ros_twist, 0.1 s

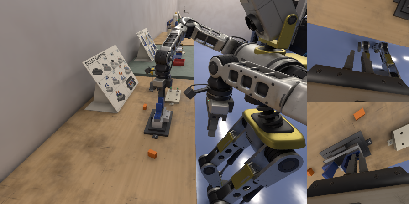R 438 -84 92, 0 0 -100, -40 -92 0, 8. L 289 229 152, 0 0 -100, -17 -99 0, 21. Base. Camera 466 697 507, 1 -88 -48, -100 -2 0

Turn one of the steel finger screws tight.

right_twist: {linear: {x: 0.001, y: -0.002, z: -0.007}, angular: {x: -0.01, y: 0.00, z: -2.11}}
right_gripper: {position: 0.000}
left_twist: {linear: {x: 0.000, y: 0.000, z: 0.000}, angular: {x: 0.00, y: 0.00, z: 0.00}}
left_gripper: {position: 0.021}
cmd_vel: {linear: {x: 0.000, y: 0.000}, angular: {z: 0.00}}
